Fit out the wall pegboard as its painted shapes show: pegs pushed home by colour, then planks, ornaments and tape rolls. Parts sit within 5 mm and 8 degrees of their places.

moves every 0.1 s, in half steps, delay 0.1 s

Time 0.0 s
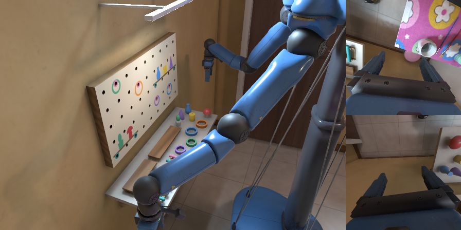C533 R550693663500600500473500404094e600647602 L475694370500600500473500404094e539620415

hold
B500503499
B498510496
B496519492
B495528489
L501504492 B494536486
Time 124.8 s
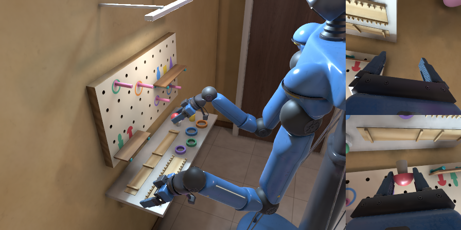C533 R489688534425565513484500401050e599694517 L467693417430564531459500409090e574699411

R439472419
R437472421
R435472422
R435474422
R434476424
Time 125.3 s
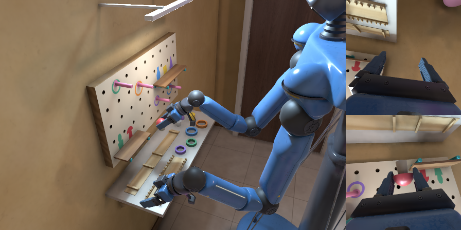C533 R472681512425565512484500401050e583686509 L467693417430564531459500409090e574699411

R434478431
R432486444
R433494460
R446502483
R463506501
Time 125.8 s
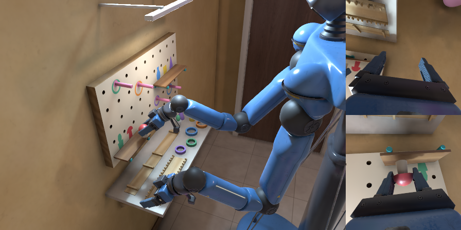C533 R453677494425565513484500401050e568673500 L467693416430564531459500409090e574699411

R482504508
hold
hold
R502500499
hold
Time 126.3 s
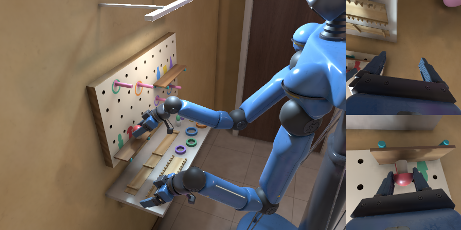C533 R448678495425565512484500401050e565670500 L467693417430564531459500409090e574699411

hold
R495508504
R489518506
R491518505
R495514504
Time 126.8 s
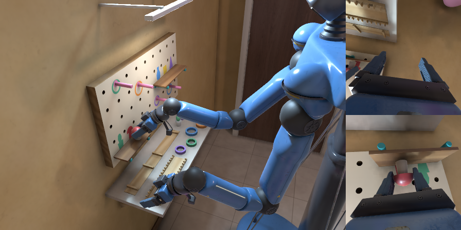C533 R446680495425565512484500401050e564670500 L467693417430564531459500409090e574699411

hold
R500502500501500502516
hold
hold
hold
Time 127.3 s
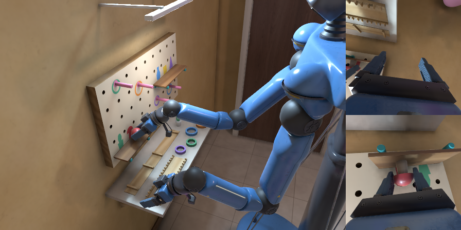C533 R446682496424564512484500401058e565670501 L467693417430564531459500409090e574699411

hold
hold
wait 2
R527492498
R556488497
R578492509500502500500
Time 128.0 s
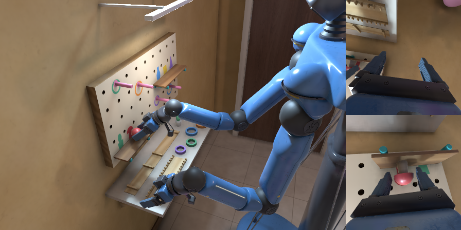C533 R449681495424564512484500401066e566672501 L467694417430565531459500409090e574699411

R588498525500506500500
R583510549501510502500
R572522569501512502497
R564530583501512502500
R559532588503514501500
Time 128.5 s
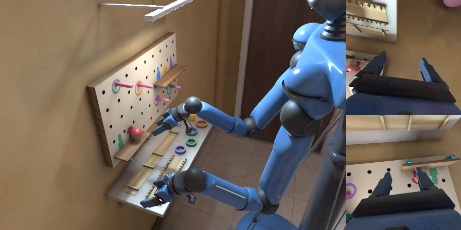C533 R471683507424563518477500403066e582685505 L467693416430564531459500409090e574699411

R558532591503514503500
R560534590501514504500
R559534588501514504500
R558532589503514501500
R558532591503514501500
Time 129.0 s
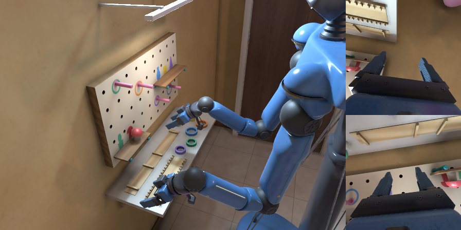C533 R487692532426561528465501406063e599694512 L467693417430564531459500409090e574699411

R558532589501514504497
R558532589501514504500
R558532589503514503500
R558532589503514501500
R559532588501514502500
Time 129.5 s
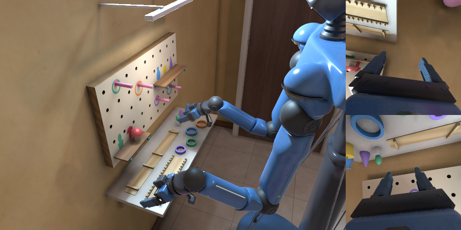C533 R503702556428558539453501412060e615699516 L467693417430564531459500409090e574699411

R559532588501514504500
R558532589503514503500
R557534587503514501500
R556536585501514502497
R548538579501512504497
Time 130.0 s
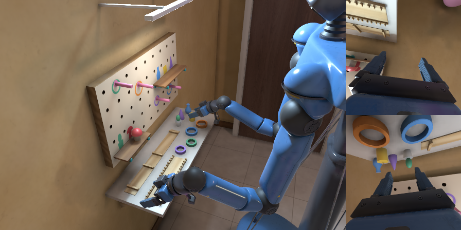C533 R519711581432556548442500418060e625700515 L467693417430564531459500409090e574699411

R538544568501510502500
R520542544500508500497
R505534523502504499497
R499518509
hold
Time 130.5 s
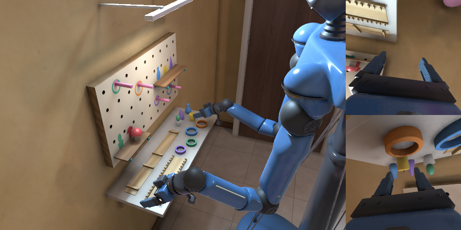C533 R525721594435555553437500422057e627700515 L467693417430564531459500409090e574699411

hold
hold
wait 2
R488514508
R476526518
R472532524
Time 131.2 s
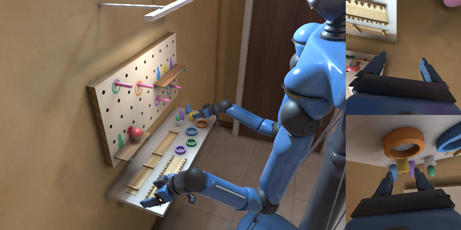C533 R523723595435555553437501422057e626700516 L467693416430564531459500409090e574699411

R472532524
R475528521
R480520517
R490510509
hold
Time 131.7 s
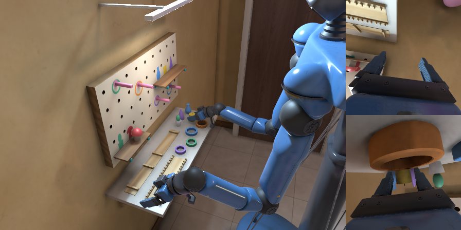C533 R517731601435555553437501422057e619699521 L467693417430564531459500409090e574699411

hold
R500498500501500502476
hold
hold
hold
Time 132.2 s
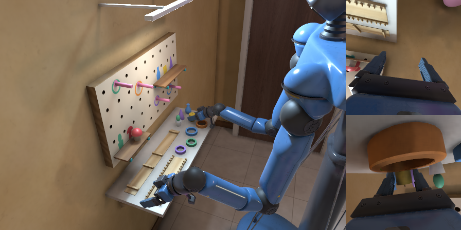C533 R517731601435554553437500422043e619699521 L467693417430564531459500409090e574699411

hold
hold
R500500500500500500494
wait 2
R499474498
R501444496
R499422492
R500410487
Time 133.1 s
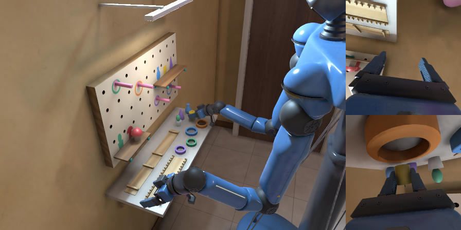C533 R517725601435554553437500422039e619699521 L467693417430564531459500409090e574699411

R499400484
R500398481
R498398480
R497398478
R495396477
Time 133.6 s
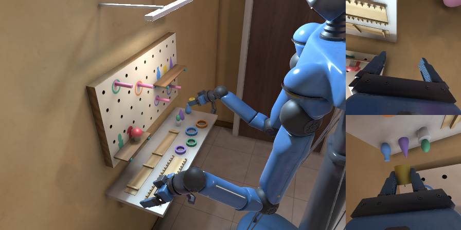C533 R517698596435554553437500422039e615698523 L467693417430564531459500409090e574699411

R493396477
R490398476
R488398476
R482398476
R478400476
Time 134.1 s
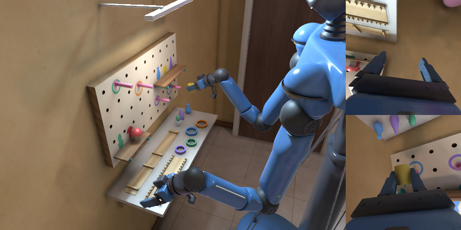C533 R515670589435554553437500422039e602694529 L467693417430564531459500409090e574699411

R473402475
R467404475
R454416481
R441434492
R433462507
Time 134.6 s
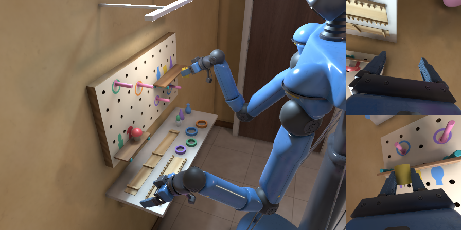C533 R506644583435554553437500422039e581681535 L467693417430564531459500409090e574699411

R432488517
R446502521
R464506518
R482504510
hold
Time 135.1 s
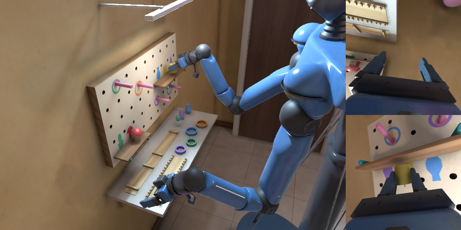C533 R490640586435554553437500422039e571673537 L467693417430565531459500409090e574699411

hold
hold
R497510503
R491518505
R493518504
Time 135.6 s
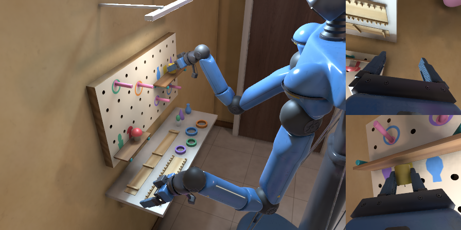C533 R489641587435554553437500422039e572673537 L467693416430564531459500409090e574699411

R496514501
hold
R500500500500500500515
hold
hold
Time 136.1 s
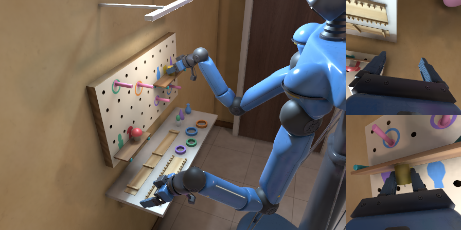C533 R488644588435554553437500422039e573674537 L467693416430564531459500409090e574699411

R502500499
hold
hold
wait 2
R522496485
R547494468
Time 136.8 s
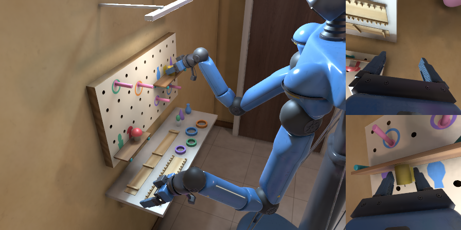C533 R488644587435554553437500422054e573674537 L467693417430564531459500409090e574699411

R564512469500498500500
R572536481500494500503
R563564507500492500500
R548584531498492501500
R537594543499492498500
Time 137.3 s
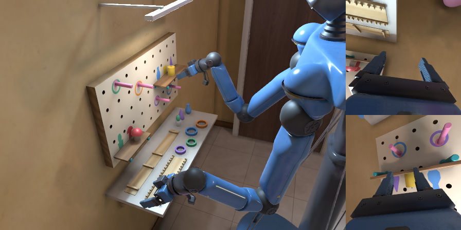C533 R504651583433554551440500420054e585685533 L467693416430564531459500409090e574699411

R534596546500490500500
R533596544500490500500
R534592542500492500500
R535592544500492500500
R534594546500490500503
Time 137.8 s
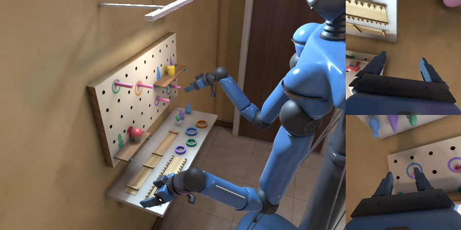C533 R513677595429554545447500415057e606694531 L467693417430564531459500409090e574699411

R533594544500490500500
R533594544500492500500
R531594545500492500500
R527592544500492500500
R513586542500492500500
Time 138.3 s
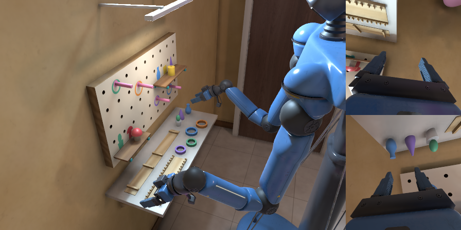C533 R522704607425554538455500411060e616697528 L467693417430564531459500409090e574699411

R498576539500494500500
R484554530
R479534519
R485514507
hold
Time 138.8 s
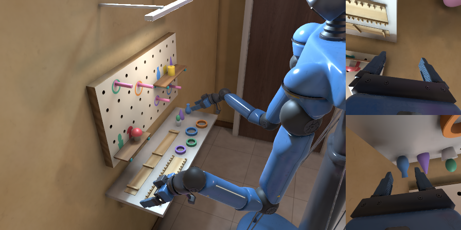C533 R521722617423554534459500409060e615696533 L467693417430564531459500409090e574699411

R500498500
hold
R498502501
R487512506
R475524512
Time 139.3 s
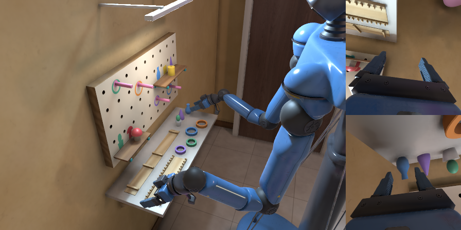C533 R520722617424554535459500409060e614696534 L467693417430564531459500409090e574699411

R467530515
R465530515
R471528513
R478522511
R487510506
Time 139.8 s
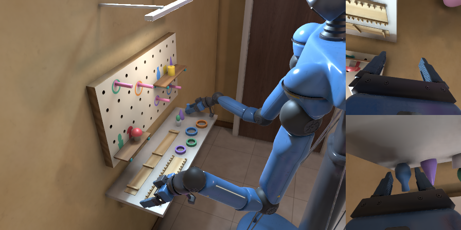C533 R512730621423554534459500409060e608693539 L467693417430564531459500409090e574699411

hold
hold
R502498499500500500475
hold
R500500500
hold
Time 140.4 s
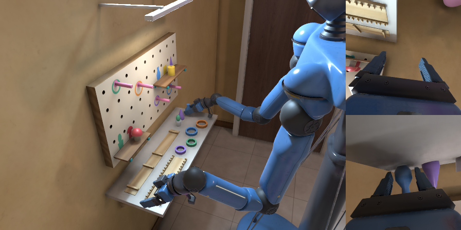C533 R510731621424554535459500409060e607692540 L467693417430564531459500409090e574699411

hold
hold
hold
hold
R501472496
R499444492
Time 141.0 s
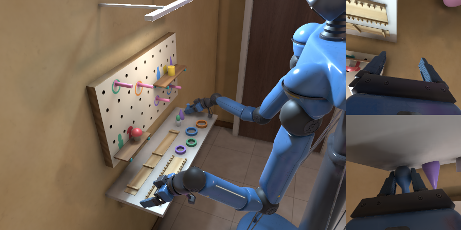C533 R510731621424554535459500409041e607692540 L467693417430564531459500409090e574699411

R500424479
R501414464
R501410451
R501410443
R499412437500498500500
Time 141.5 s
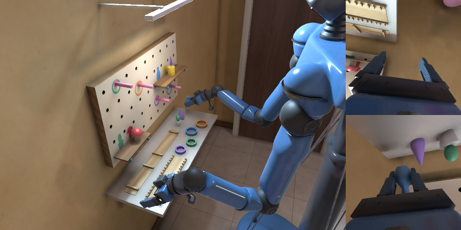C533 R511711614424555535458500409041e609694536 L467693417430564531459500409090e574699411

R497412438
R493412437
R490412436
R488412437
R484412438
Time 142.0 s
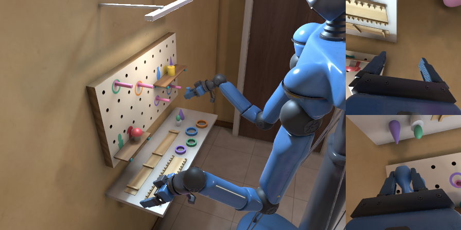C533 R510687597424555534459500409041e608695532 L467693417430564531459500409090e574699411

R481412439
R479412440
R477414440
R472414440
R469414441
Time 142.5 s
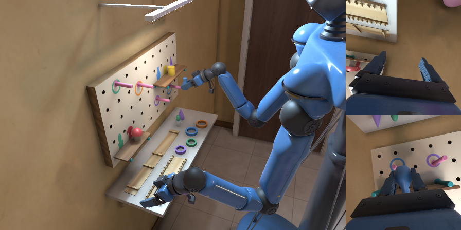C533 R505664580424555534459500409041e596690533 L467693417430564531459500409090e574699411

R465416444
R455424451
R444436463
R436460485
R432482505
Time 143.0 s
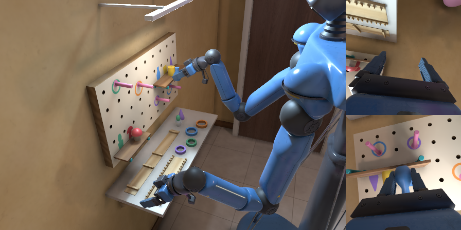C533 R493642566424555534459500409041e576679532 L467693416430564531459500409090e574699411

R444498514
R461504515
R482502510
hold
hold
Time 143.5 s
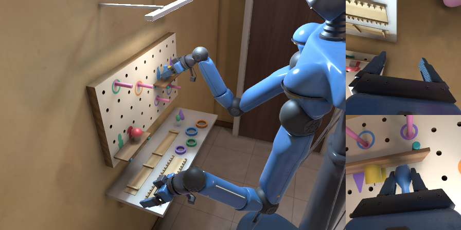C533 R480641568424555534459500409041e570673533 L467693417430565531459500409090e574699411

hold
R500500500
hold
R496504501
R491512505
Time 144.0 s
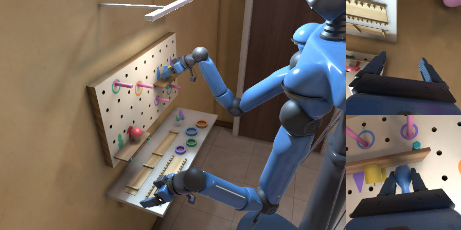C533 R480641568423555534459500409041e570673533 L467693417430564531459500409090e574699411

R491518505
R495518504
R498512501
hold
R500500500500500500515
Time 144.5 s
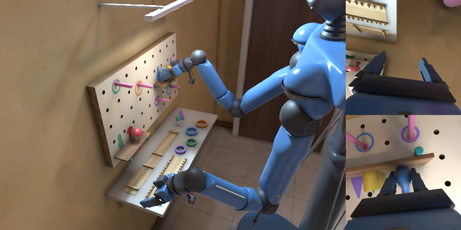C533 R478645569423555534459500409041e571674533 L467693417430564531459500409090e574699411

hold
hold
hold
hold
hold
hold
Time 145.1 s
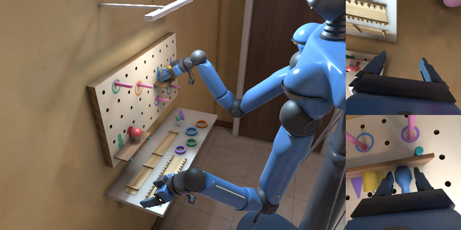C533 R478645569423555534459500409056e571675533 L467693417430564531459500409090e574699411

hold
R526496490
R552496479
R569516480499498498500
R574540489499494496500
R559570507499490496500
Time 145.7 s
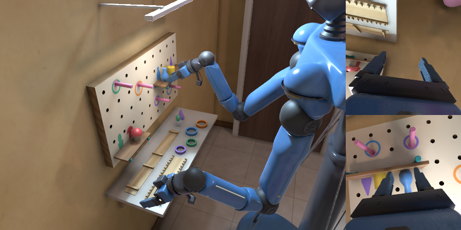C533 R490647566423555533460500408056e576679531 L467693416430564531459500409090e574699411

R536594522499490496503
R524606530498490494500
R519606532498490494500
R518606530498490494500
R520604529499488496500
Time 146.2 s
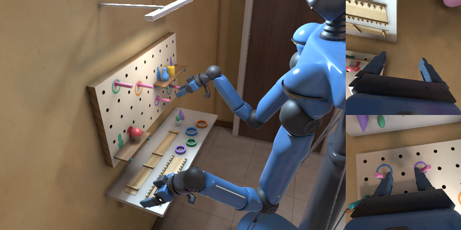C533 R498674572423559525469500405059e595691530 L467693417430564531459500409090e574699411

R520604529499488496500
R520604531498490494500
R519604532498490494500
R515602529499490496500
R512596525501492496500
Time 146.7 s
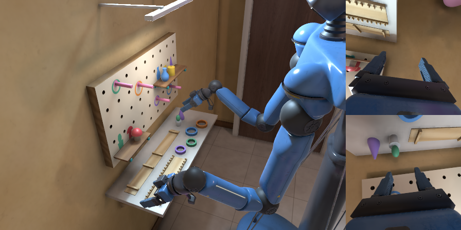C533 R503702581424563516480500402059e608696528 L467693417430564531459500409090e574699411

R507586523501494496500
R500564515499496498500
R496544508
R497522503
hold
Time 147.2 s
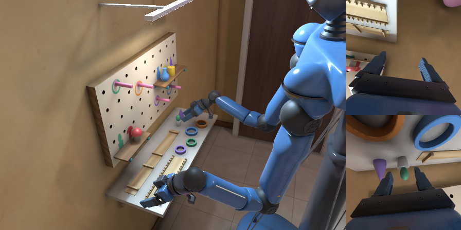C533 R504721585424564512484500401059e610696529 L467693417430564531459500409090e574699411

hold
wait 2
R486512502
R470526505
R464530505
R464532505
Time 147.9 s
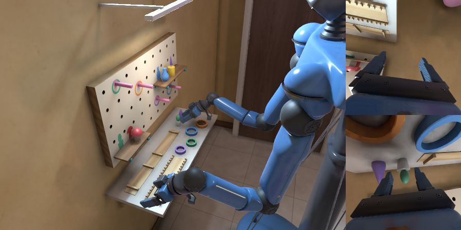C533 R501724586424564512484500401059e608695530 L467693416430564531459500409090e574699411

R468526506
R476520503
R488510502
hold
hold
